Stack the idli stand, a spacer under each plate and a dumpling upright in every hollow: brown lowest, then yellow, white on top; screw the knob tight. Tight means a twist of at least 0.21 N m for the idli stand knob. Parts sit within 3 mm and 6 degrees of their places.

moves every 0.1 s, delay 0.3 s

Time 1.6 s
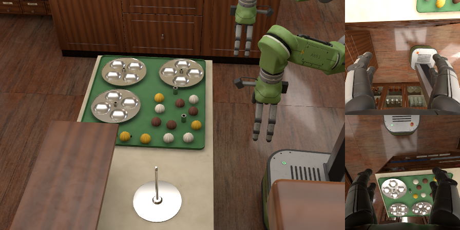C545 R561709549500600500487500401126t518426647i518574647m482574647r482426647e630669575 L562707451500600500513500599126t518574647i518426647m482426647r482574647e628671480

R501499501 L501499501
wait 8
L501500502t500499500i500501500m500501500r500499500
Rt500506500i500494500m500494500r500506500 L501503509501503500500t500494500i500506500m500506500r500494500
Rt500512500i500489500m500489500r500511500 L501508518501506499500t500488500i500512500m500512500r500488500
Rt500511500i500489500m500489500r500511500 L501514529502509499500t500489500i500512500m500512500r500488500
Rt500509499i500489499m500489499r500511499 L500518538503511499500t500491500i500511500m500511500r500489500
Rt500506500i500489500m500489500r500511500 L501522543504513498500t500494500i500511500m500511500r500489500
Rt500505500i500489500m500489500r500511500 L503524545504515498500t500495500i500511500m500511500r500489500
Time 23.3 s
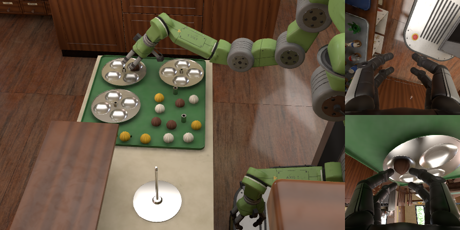C545 R458754583448582526455500411033t518474646i518523646m482522646r482478646e562722547 L566833442500600500598500521039t518527647i518473647m482473647r482527647e635738428

R521489476t500499500
R528496467
R533500462
R535502460
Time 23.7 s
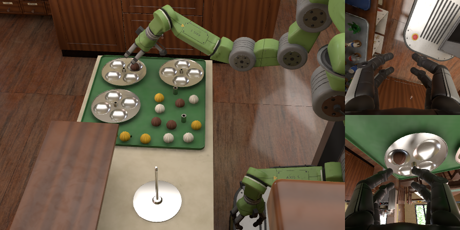C545 R463746577448582526455500411040t518472647i518528647m482528647r482472647e566722544 L566833442500600500598500521039t518527647i518473647m482473647r482527647e635738428

R535503460
R535503460e532506486 Le500501500
R534503460
R535503460
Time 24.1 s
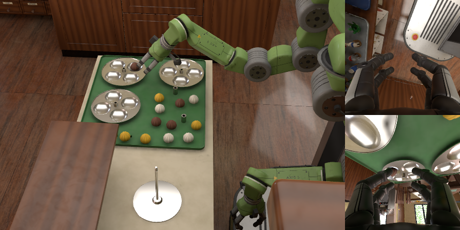C545 R478746560448581526455500411041t518471647i518528647m482528647r482472647e580729537 L567833442500600500598500521039t518527647i518473647m482473647r482527647e635738428

R535503460
R533502462
R530503466
R521502475
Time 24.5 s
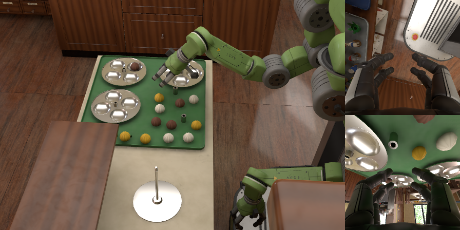C545 R491747544448581526455500411041t518471647i518528647m482528647r482472647e591730533 L567833442500600500598500521039t518527647i518473647m482473647r482527647e635738428

R513501485
R507501492
R505501495
R503501497
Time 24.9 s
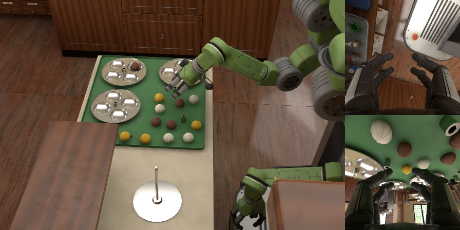C545 R502748531448581526455500411041t518471647i518528647m482528647r482472647e601732531 L567833442500600500598500521039t518527647i518473647m482473647r482527647e635738428

R502500498
hold
hold
hold
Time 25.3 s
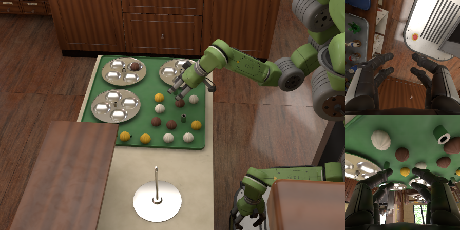C545 R504748529448582526455500411041t518471647i518528647m482528647r482472647e602732531 L567833442500600500598500521039t518527647i518473647m482473647r482527647e635738428

hold
hold
R500500501
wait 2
R500500500
hold
R501501500
R501507500
R501514500
R500517500
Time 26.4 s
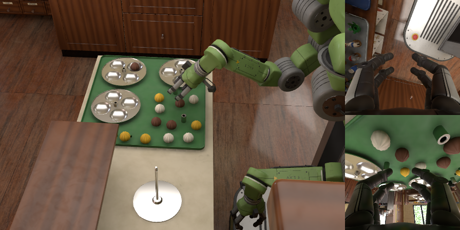C545 R504748529449582526455500411041t518471647i518528647m482528647r482472647e602732531 L567833442500600500598500521039t518527647i518473647m482473647r482527647e635738428

R500518500
R501516500
R501513500
R501508500
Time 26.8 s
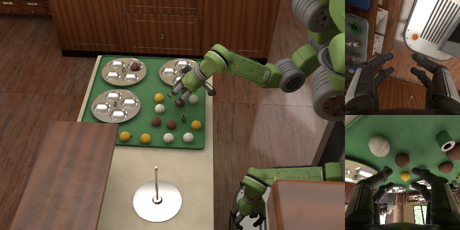C545 R504754529449582526455500411041t518471647i518528647m482528647r482472647e604734531 L567833442500600500598500521039t518527647i518473647m482473647r482527647e635738428

hold
hold
Rt500503500i500497500m500497500r500503500
Rt500505500i500495500m500495500r500505500
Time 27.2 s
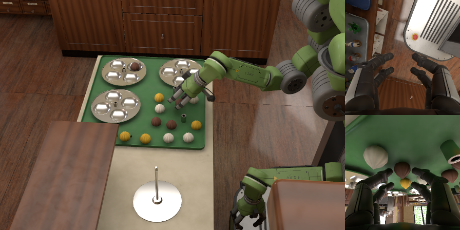C545 R504760529449582526455500411041t518471647i518528647m482528647r482472647e605736532 L567833442500600500598500521039t518527647i518473647m482473647r482527647e635738428

Rt500505500i500495500
Rt500505500i500495500m500495500r500505500
Rt500501500i500499500m500495500r500505500
Rm500495500r500505500
Rm500495500r500505500
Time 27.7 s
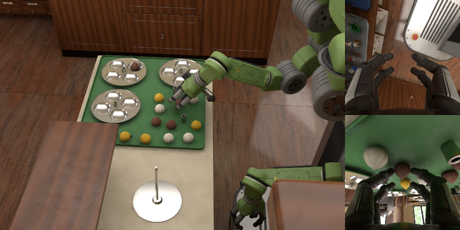C545 R504759529449582526455500411034t518475647i518525647m482524647r482476647e605736532 L567833442500600500598500521039t518527647i518473647m482473647r482527647e635738428

Rm500495500r500505500
Rm500495500r500505500
Rm500495500r500505500
Rm500495500r500505500
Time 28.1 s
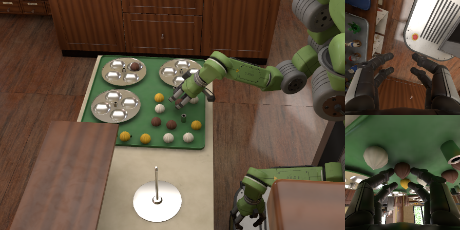C545 R504759529449582526455500411034t518476647i518525647m482519647r482481647e605736532 L567833442500600500598500521039t518527647i518473647m482473647r482527647e635738428

Rm500495500r500505500
Rm500495500r500505500
Rm500495500r500505500
Rm500495500r500505500
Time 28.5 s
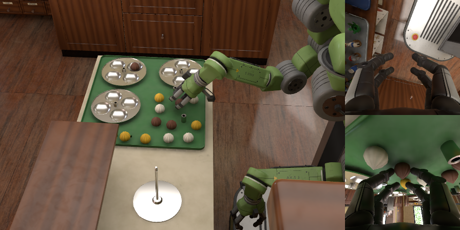C545 R504759529449582526455500411033t518476647i518525647m482513647r482487647e605736532 L567833442500600500598500521039t518527647i518473647m482473647r482527647e635738428

Rt500502500i500498500m500497500r500503500
Rt500505499i500493498m500496498r500504498
Rt500507498i500490497m500493496r500507496
Ri500490497
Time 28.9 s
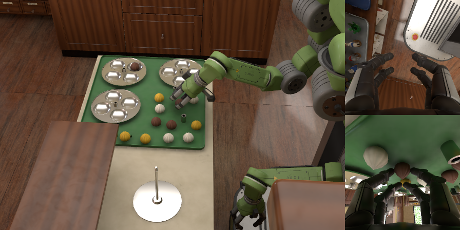C545 R504759529449582526455500411033t518476647i518525647m482507647r482493647e605736532 L567833442500600500598500521039t518527647i518473647m482473647r482527647e635738428

Rt500508498i500490498m500492497r500508497
Rm500493497r500507497
hold
Rt500506498i500490497
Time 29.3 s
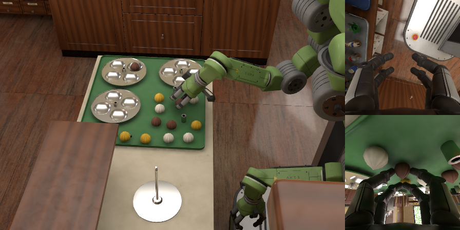C545 R504759529449582526455500411030t518477647i518523646m482506646r482494646e605736532 L567833442500600500598500521039t518527647i518473647m482473647r482527647e635738428

R500498500
R500491500
R500482500
R500475501
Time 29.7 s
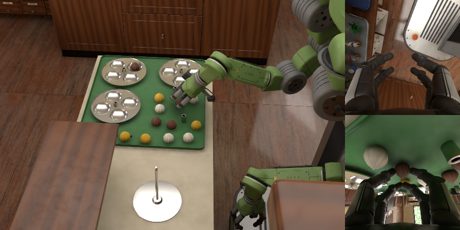C545 R504759529449582526455500411028t518479647i518523647m482506646r482494646e605736532 L567833442500600500598500521039t518527647i518473647m482473647r482527647e635738428

R499473502
R492477508
R484483514500501500500
R475491522500502499500
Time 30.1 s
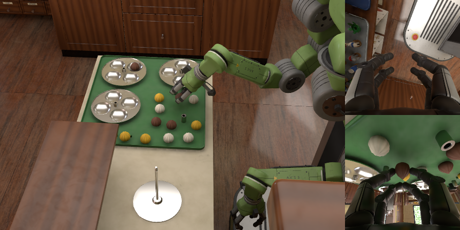C545 R504751529448582526455500411028t518479646i518522646m482506646r482494646e603734531 L567833442500600500598500521039t518527647i518473647m482473647r482527647e635738428

R468498529500502500500
R464501532500502500500e472493504 Le500501500
R463501533500502500500
R463501534500502501500
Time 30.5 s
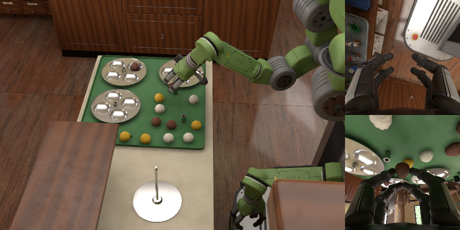C545 R493745539450582527453500412027t518479646i518522646m482506646r482494646e592730531 L567833442500600500598500521039t518527647i518473647m482473647r482527647e635738428

R464501534501502501500
R464500533501502501500
R463500533500502501500
R463501533500502501500
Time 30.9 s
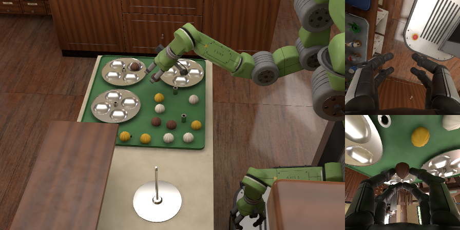C545 R476746554451582529450500413027t518479646i518522646m482506646r482494646e577726534 L566833442500600500598500521039t518527647i518473647m482473647r482527647e635738428

R463501533500502501500
R463501533500502502500
R464500533500502502500
R466500531500502501500
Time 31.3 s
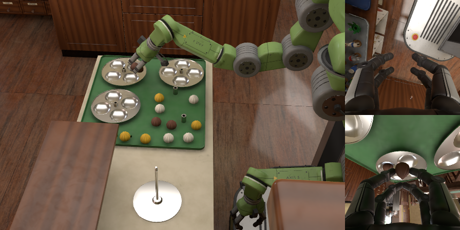C545 R460747569452583530447500415027t518479646i518522646m482506646r482494646e562720540 L566833442500600500598500521039t518527647i518473647m482473647r482527647e635738428

R469500528500502501500
R479500519
R488499511
R494500506
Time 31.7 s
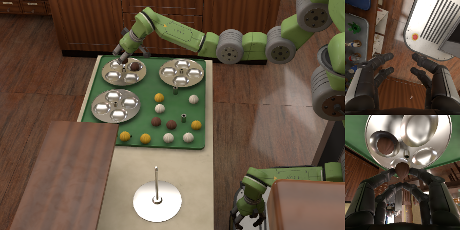C545 R446747582453583531445500417027t518479646i518522646m482506646r482494646e551713546 L566833442500600500598500521039t518527647i518473647m482473647r482527647e635738428

R496499503
R498499501
R499499501
hold
